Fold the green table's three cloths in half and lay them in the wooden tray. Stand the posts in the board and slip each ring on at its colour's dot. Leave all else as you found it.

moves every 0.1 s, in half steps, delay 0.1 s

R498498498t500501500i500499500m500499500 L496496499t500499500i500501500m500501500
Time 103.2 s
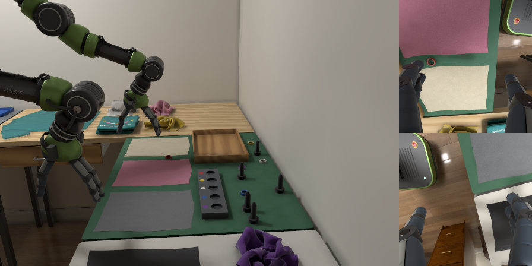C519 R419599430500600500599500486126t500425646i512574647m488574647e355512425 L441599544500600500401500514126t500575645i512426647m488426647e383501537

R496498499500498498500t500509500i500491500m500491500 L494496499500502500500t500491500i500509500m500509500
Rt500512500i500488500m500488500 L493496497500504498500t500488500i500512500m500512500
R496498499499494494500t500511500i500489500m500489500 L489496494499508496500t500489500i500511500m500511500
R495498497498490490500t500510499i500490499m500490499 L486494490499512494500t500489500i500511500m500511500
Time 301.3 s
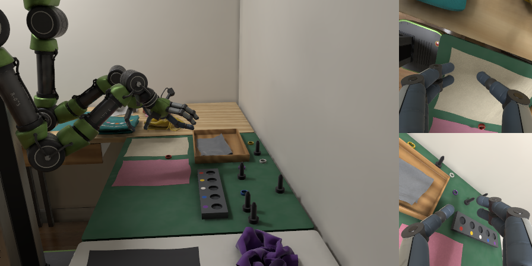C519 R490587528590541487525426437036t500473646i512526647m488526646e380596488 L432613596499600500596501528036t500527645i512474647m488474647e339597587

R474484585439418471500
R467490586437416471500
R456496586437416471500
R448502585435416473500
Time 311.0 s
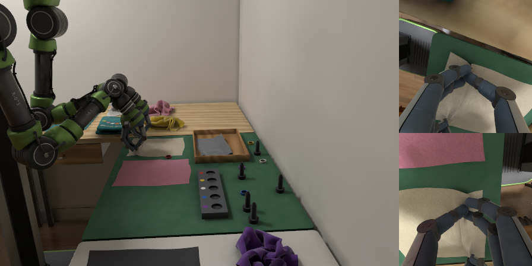C519 R434621558500600500400500498000t500496643i512508644m488501646e371596492 L433621596500600500596500528000t500505642i512500646m488493643e336596587

R510478497500500498500m500493496 L510476497502500498500t500493497m500502499
R512476496t500504499i500501501m500496497 L512476496
R512474498500500498500t500498502i500506502m500501499 L512476496
R512474498500500498500t500497501 L514474498500500498500m500501500
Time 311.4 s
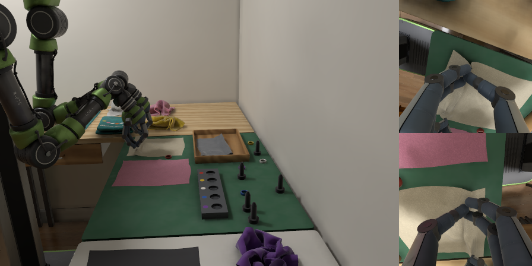C519 R436617558501600500400501498000t500497643i512508644m488501646e372596493 L434617595501600500596499528000t500505642i512500646m488494643e338596587

R512476498i500504501m500500499 L512474498
R510478497499500496500t500499500 L512476498499500496500
R510480498 L510480497
R506484499 L506486497
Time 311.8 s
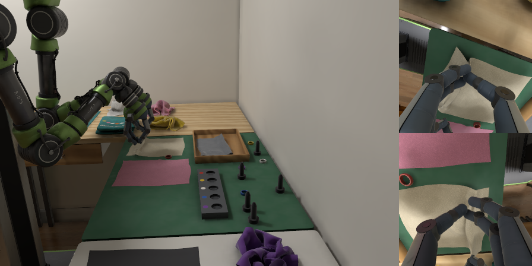C519 R438613558502600500400502498000t500494644i512513646m488503646e374596495 L437613595502600500596498528000t500505642i512500646m488494644e342597587

R504490499t500497502i500502501m500502501 L504490497
R502494498t500500502i500497501
Ri500497501m500501501 Li500506496
Rt500502500i500496500
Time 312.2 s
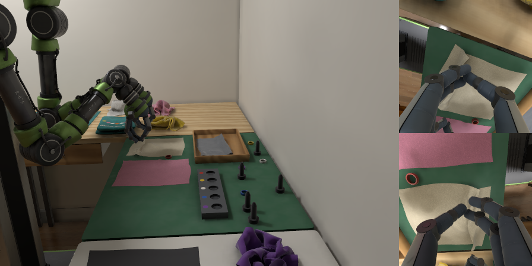C519 R439612558503600500400503499000t500493645i512514646m488504647e374595496 L438611595503600500596497528000t500505642i512500646m488494644e344597587

Ri500495500 Lt500494498i500505496
Ri500495500 Lt500501501i500501499m500496502
Ri500495500 Lt500504502i500499500m500494502
Rt500503499i500499499m500497499 Lm500495502
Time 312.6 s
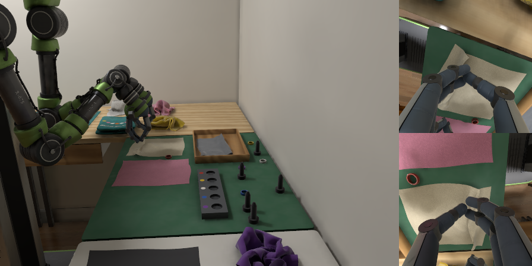C519 R439611558503600500400503499000t500494645i512508647m488505647e374595496 L438611595503600500596497528000t500505643i512499646m488494644e344597587

Rt500507497i500497498m500494497
Rt500510495i500494497m500492496 Lt500501500
Rt500511494i500492496m500490495
Rt500509495i500494497m500492496 Lt500498500i500502499m500501500
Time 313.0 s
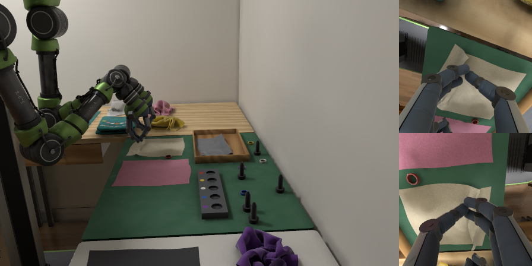C519 R439611558503600500400503499000t500497644i512505646m488503646e374595496 L438611595503600500596497528000t500508644i512498646m488489646e344597587

Rt500505497i500497498m500495497 Lt500498499i500501499
R498500498t500495500i500506500m500504499 L498500498t500504501i500494500m500497500
R496502499t500481502i500517502m500516501 L498502498t500513502i500484501m500491501
R494504499t500477502i500521502m500522501 L496504499t500516502i500484501m500488501
R492506501t500480501m500520501 L496506499500500502500t500513501i500485501
R490508502500500502500t500489500 L496508499i500491500m500495500
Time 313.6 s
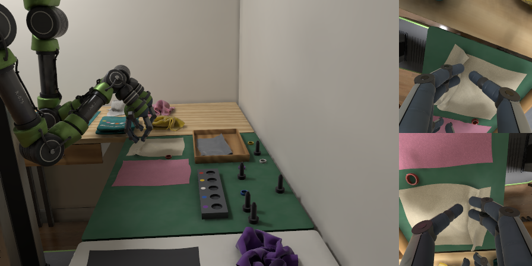C519 R439612558503600500400503499024t500479646i512521647m488519647e374595495 L438612595503600500596497528020t500519646i512484647m488481647e343597587

R490510502 L496510499
R490510502 L494510499500500502500
R490510500500500502500 L494510499
R488510500 L494510499500500502500
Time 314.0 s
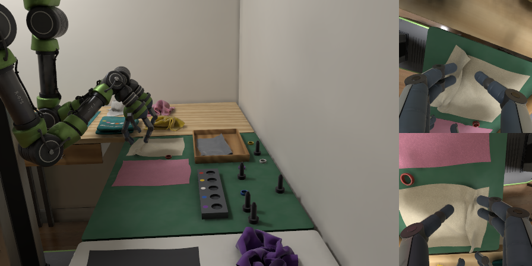C519 R437614558502600500400502499038t500472645i512527647m488527647e373596495 L437614595502600500596498528029t500524646i512478647m488478647e342597587

R488512500 L494510499
R488512502500500502500 L494510499500500502500
R490512502 L494510499
R490510502 L494510499500500502500
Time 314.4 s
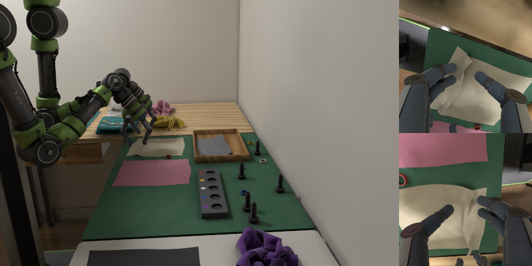C519 R436615559501600500400501499038t500472645i512527647m488527647e373596494 L437615595501600500596499528029t500524646i512478647m488478647e342597587

R490510500 L496512499
R490512500 L496514499
R492516499500500502500 L496514501
R494518499 L496516501
